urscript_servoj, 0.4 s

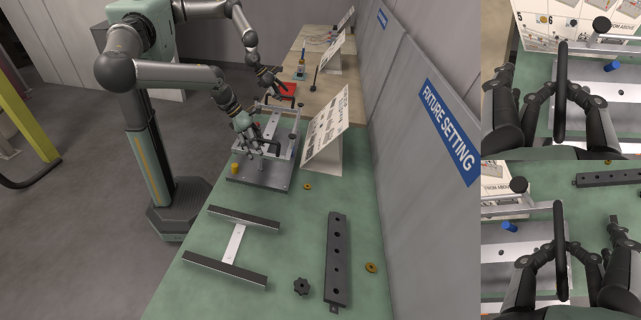R joints 97 79 -114 122 -48 -40 -134, 552 -424 229, 61 -19 -77, -28 -96 2, 0, tips 0 -8 144, 23 77 145, 0 3 144, -23 77 145. L joints 94 14 -111 92 -48 -31 -125, 668 -29 221, 61 -20 -77, -29 -96 1, 0, tips 0 9 144, 23 -78 145, 0 0 145, -23 -78 145. Torso joints 895. Base. Camera 505 -1150 772, -3 75 -66, 100 3 -2
servoj([1.6881, 1.3830, -1.9856, 2.1233, -0.8425, -0.7042, -2.3420]) # right
rq_move(255) # right
set_thumb([0.000, -0.008, 0.144]) # right
set_index([0.023, 0.077, 0.145]) # right
set_middle([0.000, 0.003, 0.144]) # right
set_ring([-0.023, 0.077, 0.145]) # right
servoj([1.6345, 0.2491, -1.9353, 1.6015, -0.8304, -0.5455, -2.1818]) # left
rq_move(255) # left
set_thumb([0.000, 0.009, 0.144]) # left
set_index([0.023, -0.078, 0.145]) # left
set_middle([0.000, 0.000, 0.145]) # left
set_ring([-0.023, -0.078, 0.145]) # left
set_torso([0.895])
set_base([0.000, 0.000, 0.0000])

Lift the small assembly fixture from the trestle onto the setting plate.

servoj([1.6933, 1.3887, -1.9814, 2.1312, -0.8517, -0.7033, -2.3373]) # right
set_thumb([0.000, 0.017, 0.129]) # right
set_index([0.023, 0.078, 0.145]) # right
set_middle([0.000, -0.028, 0.122]) # right
servoj([1.6386, 0.2554, -1.9329, 1.6114, -0.8341, -0.5472, -2.1786]) # left
set_thumb([0.000, -0.017, 0.129]) # left
set_middle([0.000, 0.034, 0.119]) # left
set_base([0.001, 0.004, -0.0010])
